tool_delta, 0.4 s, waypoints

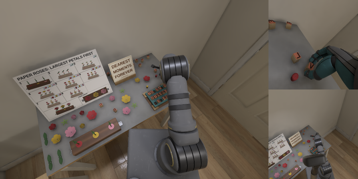R 203 713 611, -16 98 12, 54 -1 84, 28, tips 12 19 105, 20 59 106, 6 60 106. Base. Head 1 57. Camera 738, 0 84 54, 100 0 0

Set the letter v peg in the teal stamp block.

R503499484500498500501t500499500i500501500m500501500
